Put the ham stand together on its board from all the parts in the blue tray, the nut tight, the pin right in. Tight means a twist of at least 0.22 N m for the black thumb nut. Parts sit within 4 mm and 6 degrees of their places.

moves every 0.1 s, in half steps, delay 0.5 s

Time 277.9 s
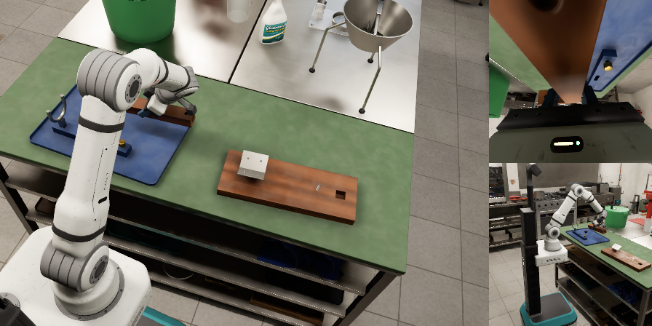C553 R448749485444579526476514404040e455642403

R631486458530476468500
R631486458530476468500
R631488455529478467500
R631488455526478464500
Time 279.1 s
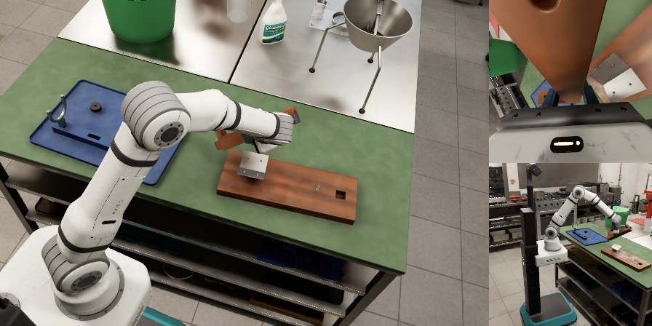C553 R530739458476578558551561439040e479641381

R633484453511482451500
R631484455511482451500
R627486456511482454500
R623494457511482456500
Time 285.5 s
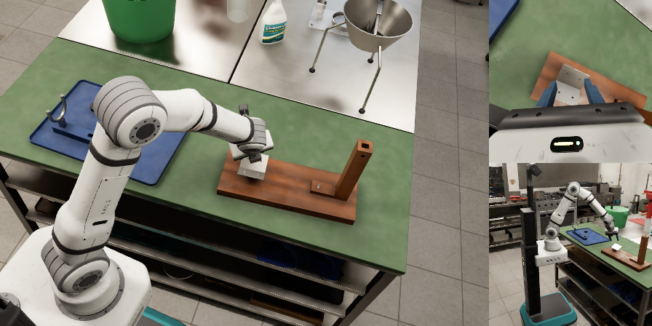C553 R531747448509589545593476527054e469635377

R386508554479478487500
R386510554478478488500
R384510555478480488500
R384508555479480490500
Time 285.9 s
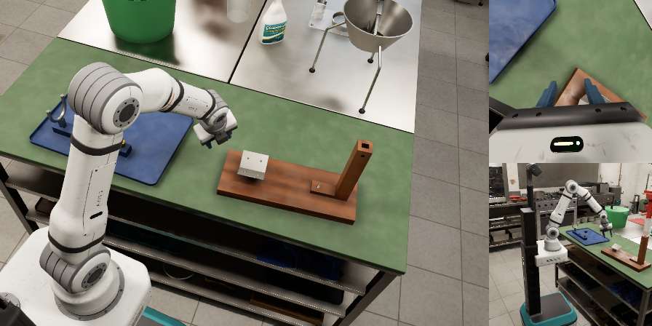C553 R504749460512594531584474547054e459633382

R386508554479478490500
R386508554479478490500
R386508557479478487500
R386508554479480487500
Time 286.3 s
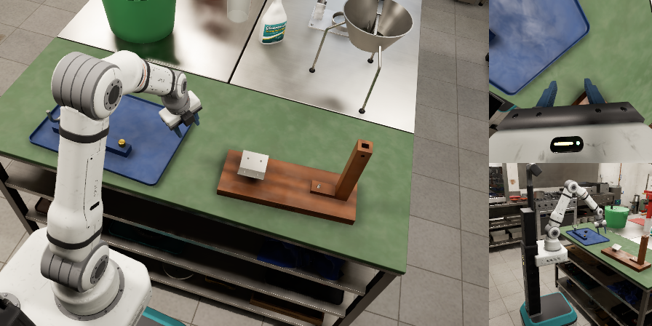C553 R484751469517596520575474561054e450634390

R386508554479480490500
R387508556479480490500
R387508556479478490500
R387508556479478487500
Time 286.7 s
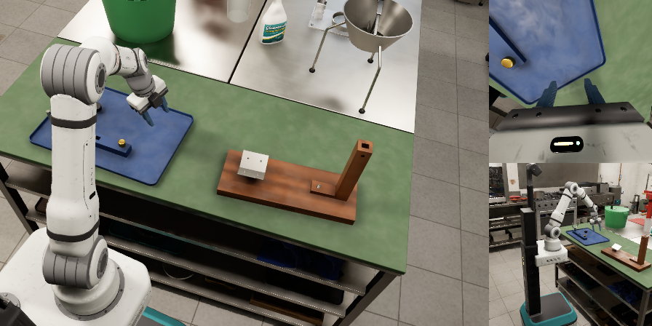C553 R458753482524597507561479576054e440639402

R388510554479478487500
R393516553480480488500
R408530546483484491500
R434550533487488493500
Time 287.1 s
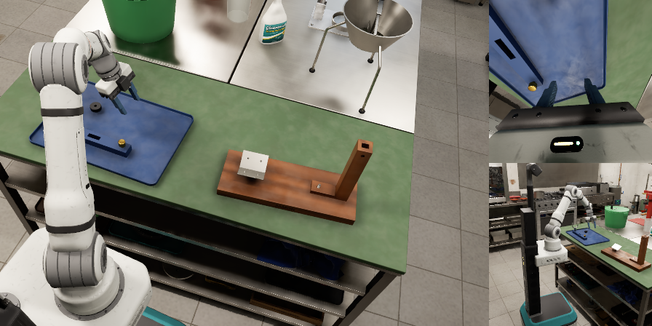C553 R434754493532595497548487587054e428648415

R461564520493492496500
R483558508
R494542503
R500520500
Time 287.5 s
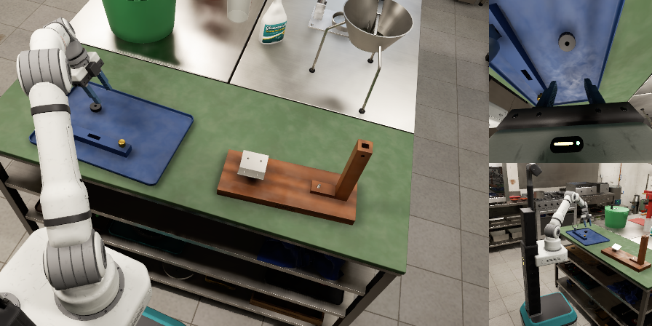C553 R412757504542590488534496594054e414664427

hold
hold
hold
hold
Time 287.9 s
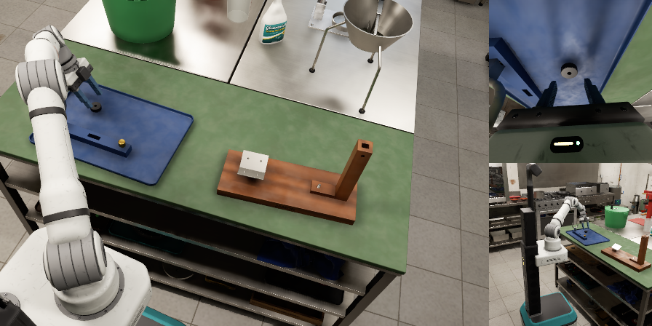C553 R404767507545588486529500596054e406678435

R500500500500500500493
R500502500
R499508499
R500512497
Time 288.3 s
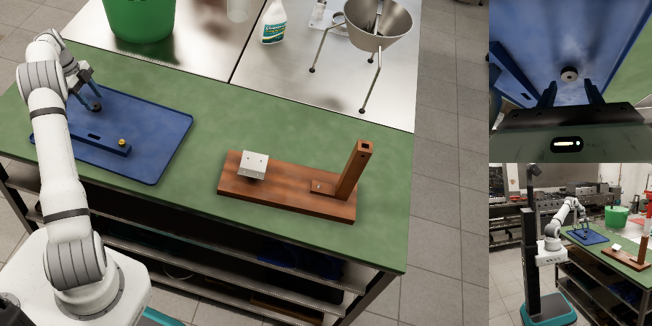C553 R404770507545588487529500596054e406679435

R500512497
R501510499
R500512500
R500512500
R499512499
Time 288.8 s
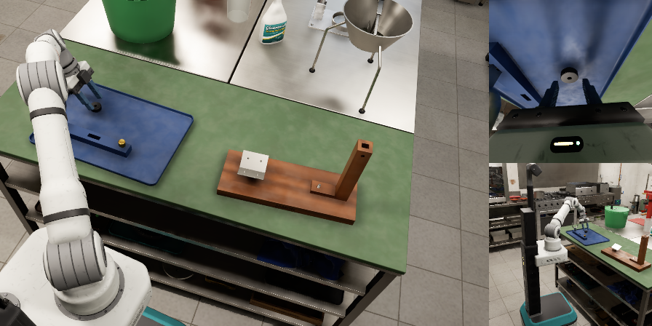C553 R404771507545588486529500596047e406680435

R499512499
R500512500
R500512500
R500508500
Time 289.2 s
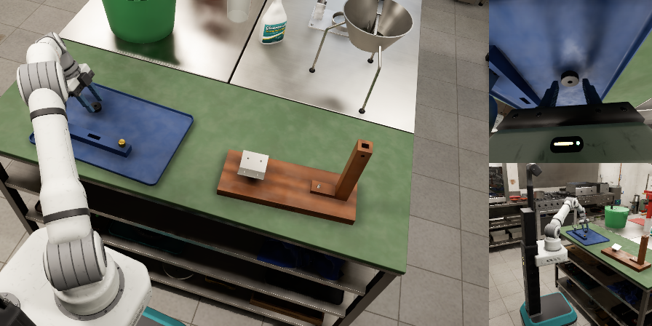C553 R404773507545588487529500596047e406681436

hold
R500500500
hold
R501500499500500500460
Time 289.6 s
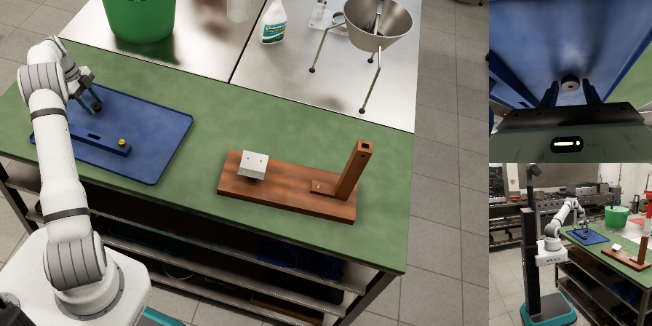C553 R404776507545588486529500596047e406682436

R500500500500500500460
R500498500500500500460
hold
R500500500500500500463
R500500500
hold
R500496500
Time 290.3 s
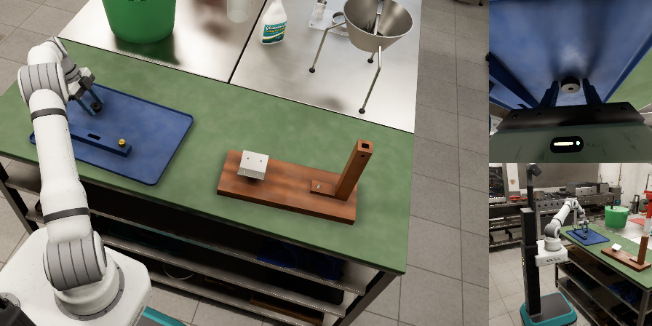C553 R404777507545588487529500596047e406683436

R500492500
R500472500
R501444501
R513412499500498500500
R530390491
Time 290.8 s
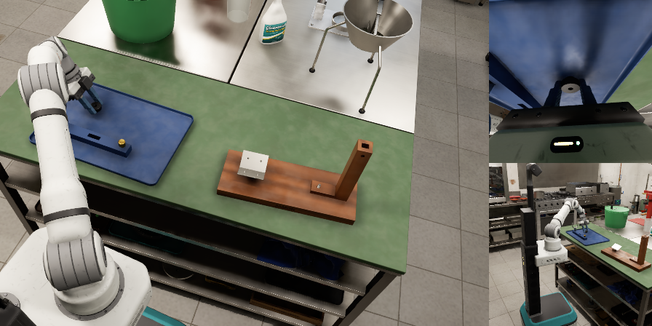C553 R404777507545588486529500596034e405683437

R558394480500496500500
R588414468500492500500
R611448457497490500500
R621474450499490499500
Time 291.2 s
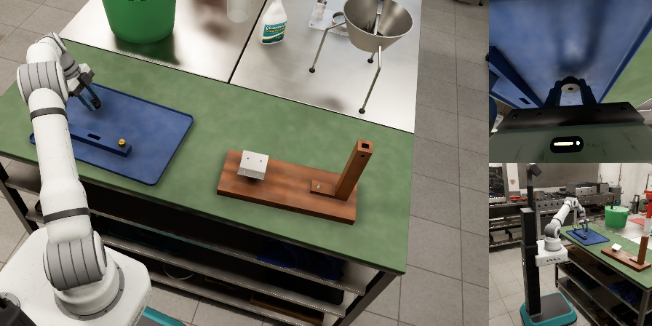C553 R404771507545588487529500596034e406680435

R626492449499490499500
R626498449500490500500
R626500449500490500500
R624500448500490500500
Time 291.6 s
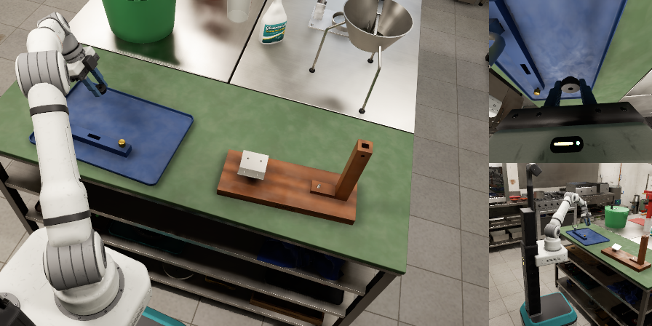C553 R413753505545589488527500596034e413665428

R624498448500490500500
R626498449500490500500
R626498449500490497500
R626500449500490497500
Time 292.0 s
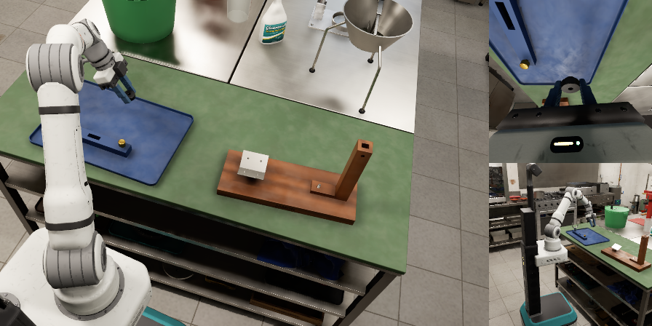C553 R441748494546589491518500598034e426652418

R624500448499490499500
R627498448500490500500
R626498449500490500500
R626498449501490499500
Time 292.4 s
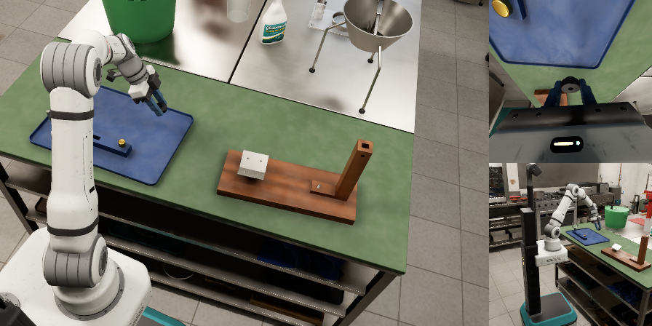C553 R466748484546589495511500599034e437644410

R624500448500490497500
R626500449499488499500
R626498449500488500500
R626498449500490500500
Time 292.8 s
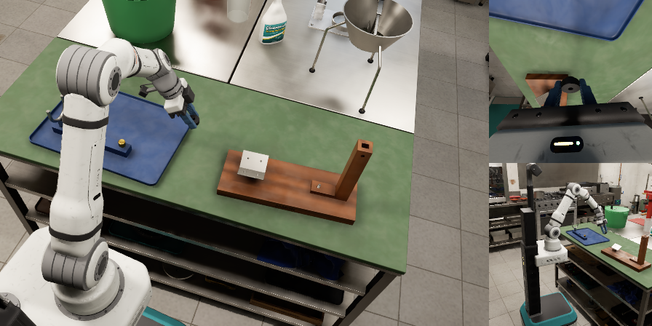C553 R489748475546589497505501600034e448640402

R626498446501490499500
R626500449501490499500
R626500449501490499500
R626500449499490499500
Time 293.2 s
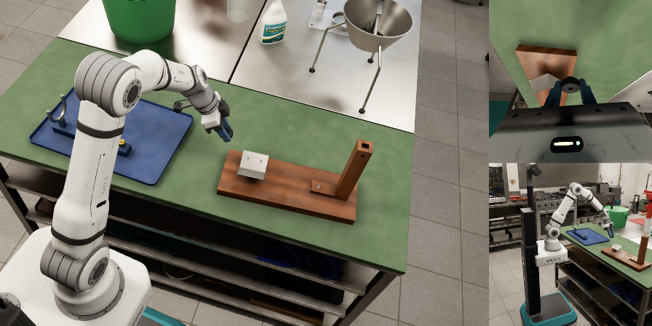C553 R517749463546589501496501600034e458639397

R623502449499490499500
R621504450500490500500
R606520457501492499500
R579546466501494499500
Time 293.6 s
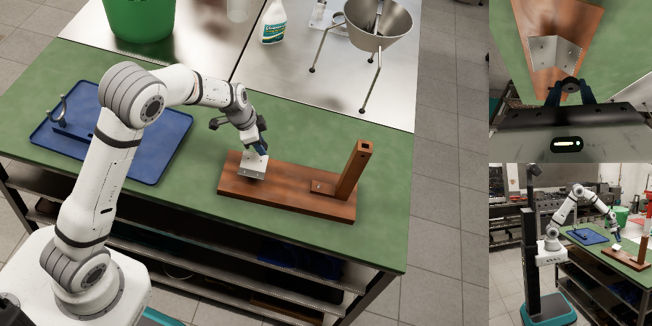C553 R543749453545589505489500599034e469641392

R546558481499496499500
R520554492
R504534499
R500516500
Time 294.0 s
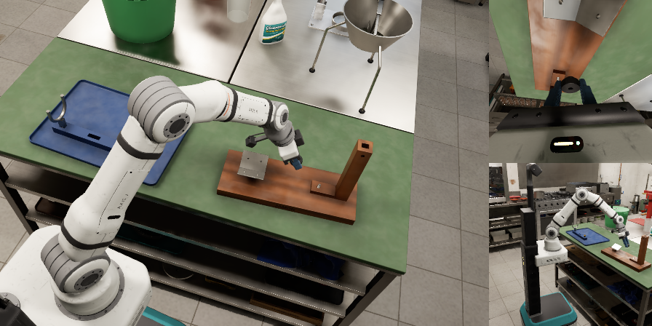C553 R568749443545589508482500598034e482646389

hold
hold
hold
R501500499
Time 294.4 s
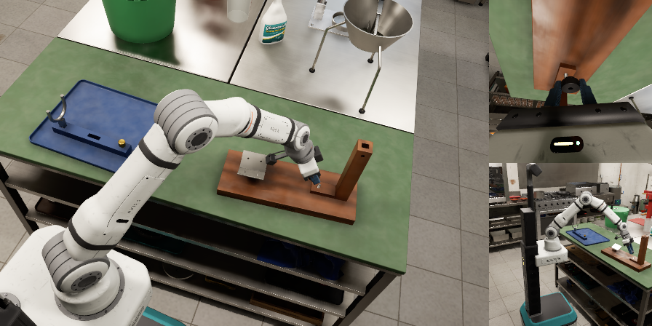C553 R580759438545589510479500598034e492652389

R506500497
R510502496501498499500
R511502497
R511502497
R511500497
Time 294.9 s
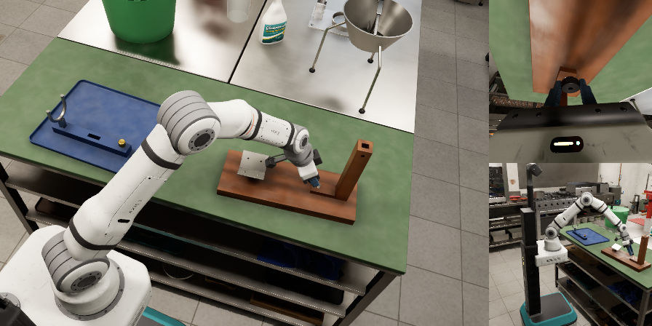C553 R580761438545589510479500598034e492653390

R511502497
R511502497
R511502497
R513502496
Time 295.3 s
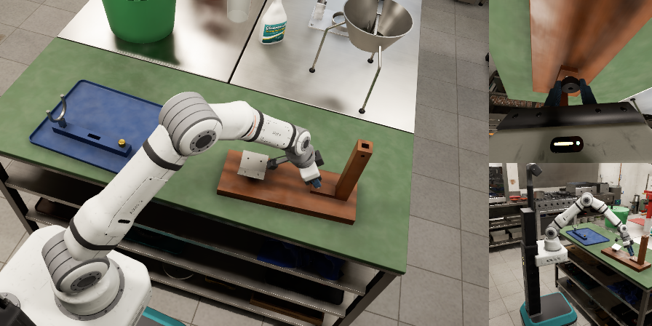C553 R582762438545588510478500597034e493654390

R511502495503500500500
R507506496
R501508499500500500500
R500512500
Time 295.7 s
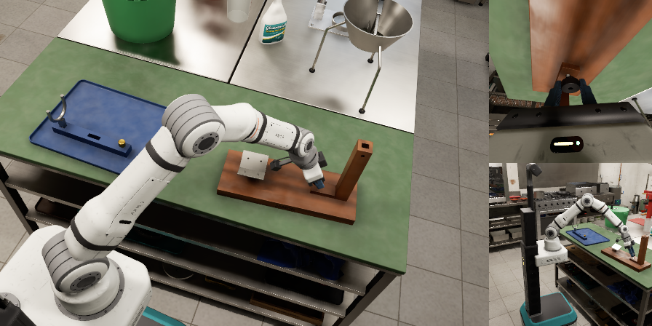C553 R584762437545588510478500598034e495655390

R500512500
R500512500
R500510500
R500500500
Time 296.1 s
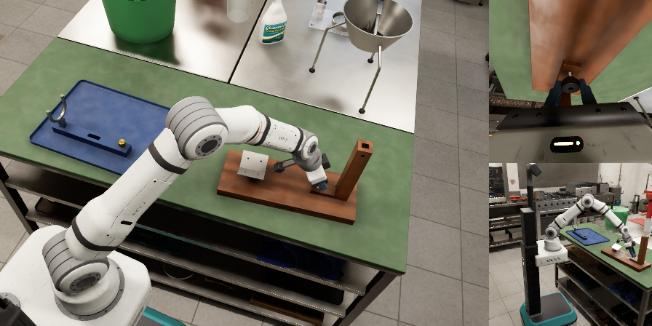C553 R586763437545588512478499597034e496656389

hold
hold
hold
hold
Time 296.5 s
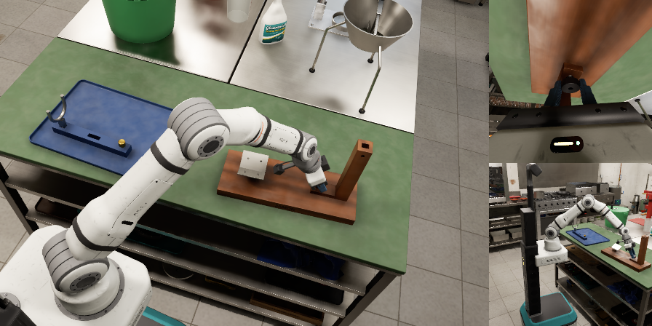C553 R586765437545588511478500597034e497657390

hold
R500498500501514499500
R500498500501528499500
R501500499500534500500
R500500500500534500500
R499500499501534499500
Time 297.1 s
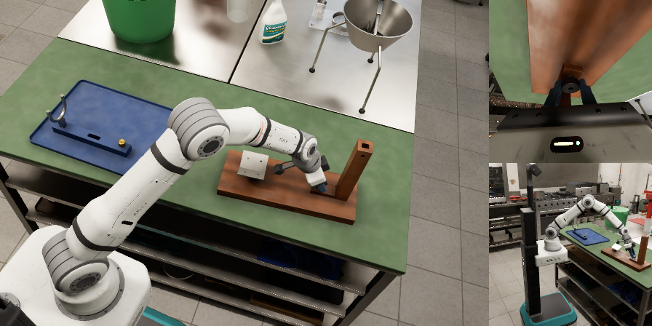C553 R586765437545588511478499597034e497657390

R499500499503534500500
R499500499501534501500
R499500499501536501500
R499500499503536500500
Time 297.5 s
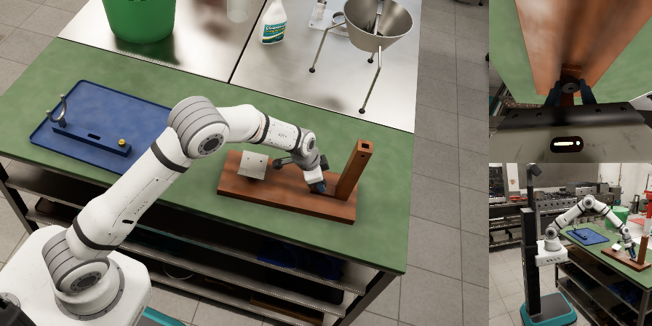C553 R586765437547588504493500600034e497658392

R499500499501534501500
R499500499501534501500
R499500499501532499514
R499500499500520500513
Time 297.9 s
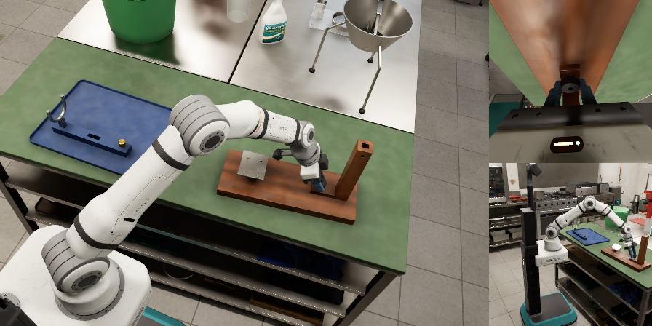C553 R586765436546588492517500599034e497661395

R500500500501508501500
hold
R500496500
R500476503
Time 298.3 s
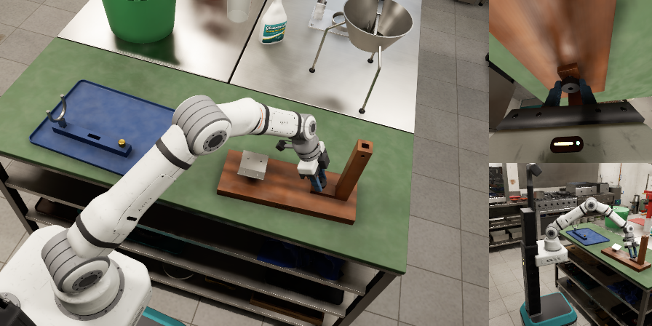C553 R586765436543588481540500591034e498664398

R504458507497496500500
R514466523487490501500
R520488539479486501500
R520508541477486502500
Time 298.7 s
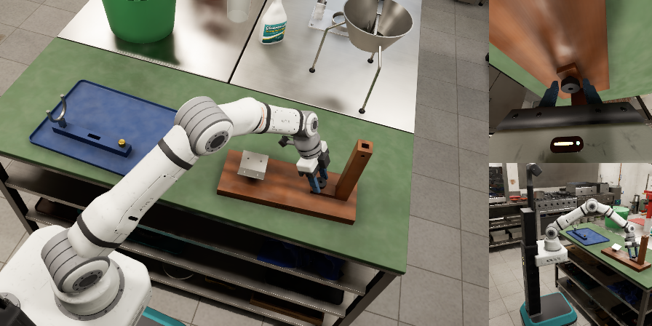C553 R586765436541589478549500587047e499666400

R516508531484490501500
R508510514492494500500
R504512504
R501510501
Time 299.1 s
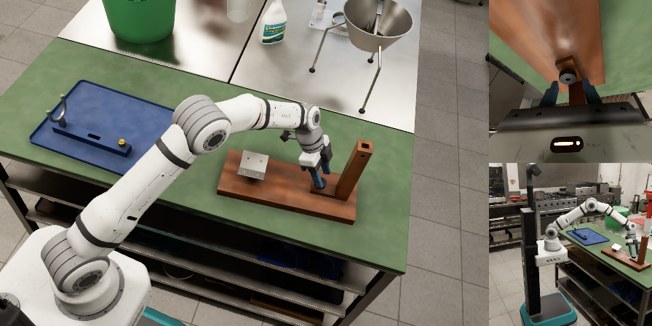C553 R587759438541588476546502589047e498666400

hold
hold
R513508485
R519508471
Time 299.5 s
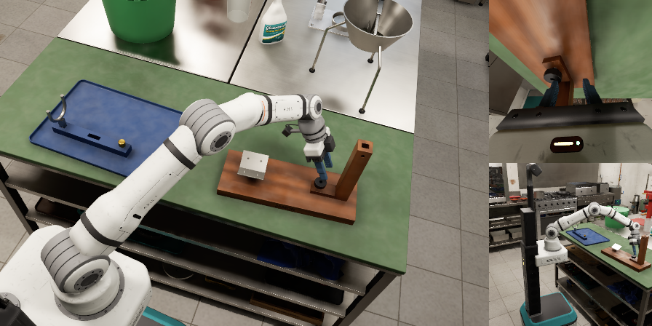C553 R591761444542585469539513591047e501675406

R505510459
R481510460
R462510484
R460510510
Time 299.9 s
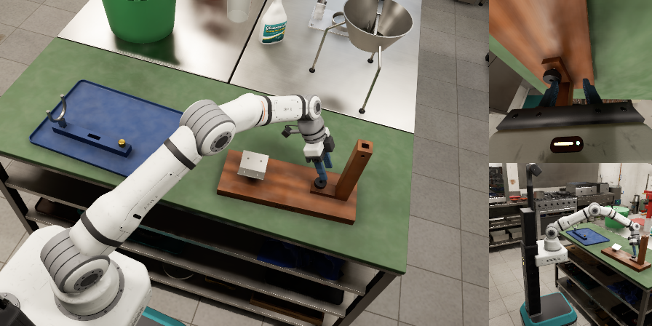C553 R591761444543585468539514591048e501675407

R479510534
R503510541
R528510529
R542510504
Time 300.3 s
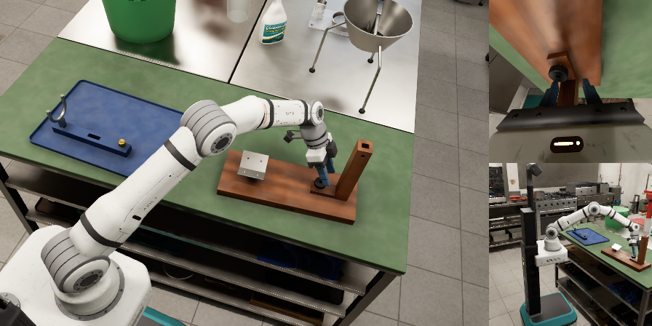C553 R592761440543585469539514591047e501672404

R534510475
R517510457
R484510460
R464510477
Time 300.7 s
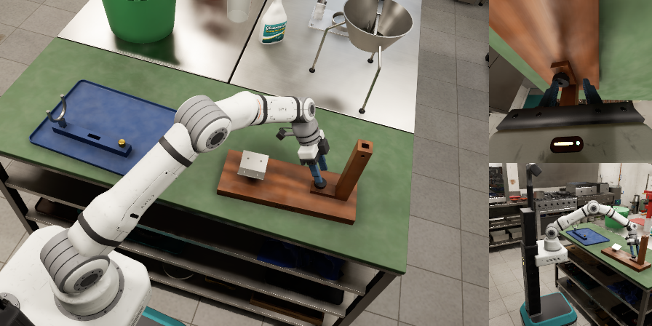C553 R587761443543584468539515591048e499672406

R460510508
R471510530
R499510540
R525510534
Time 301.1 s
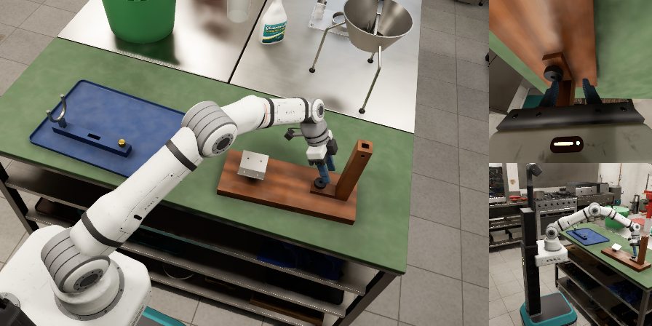C553 R593761441543585468539514591047e502674405

R539510509
R540510481
R518510461
R491510456
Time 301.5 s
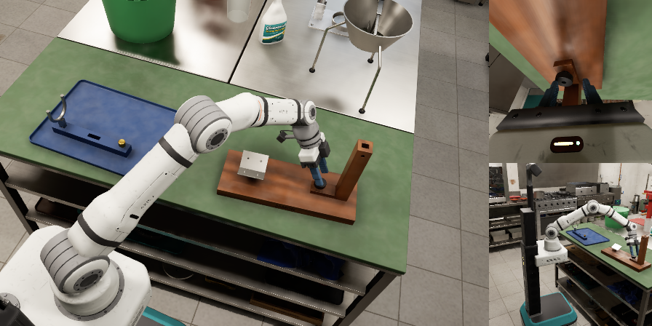C553 R587762440543584468539514591048e499670405

R468510472
R458510499
R470510526
R491510542
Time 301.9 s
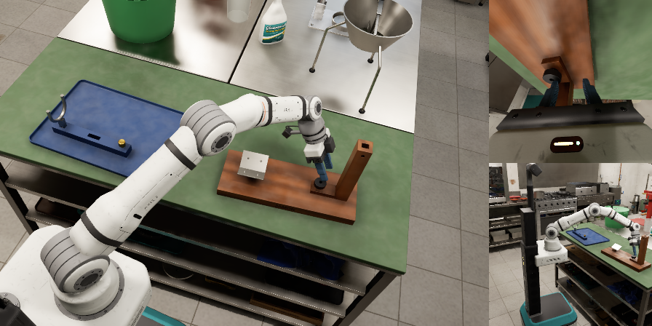C553 R592762443543585468539514591047e502676406

R520510536
R541510516
R539510485
R525510462
